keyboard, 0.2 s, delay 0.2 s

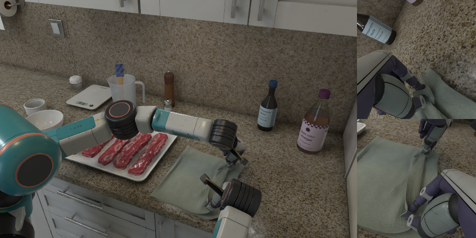R 99 671 594, -46 87 19, 54 10 84, 0, tips 16 40 122, 21 55 121, 6 36 87, -8 31 78, -18 32 70. L 183 674 785, -15 97 17, -70 1 -71, 0, tips 16 -40 122, 21 -55 121, 6 -37 87, -9 -32 78, -18 -32 70. Camera 698, 0 53 85, 100 0 0

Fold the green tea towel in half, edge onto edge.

R> r5 s1 i1 j3 L> d2 r6 s1 i1 j2
